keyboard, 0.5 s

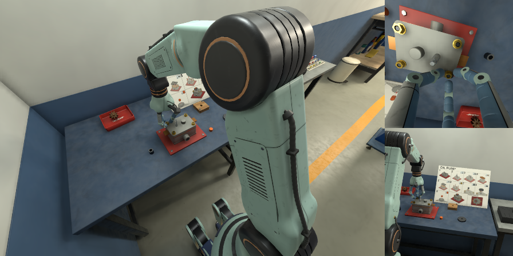R -116 457 434, 3 100 -1, -95 2 -30, 21, tips 0 -19 147, 16 9 147, -16 9 147. Camera 554, 0 76 65, 100 0 0

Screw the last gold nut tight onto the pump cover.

> f3 q7 x2 thumb 0 2 0 index -2 -2 0 middle 2 -1 0
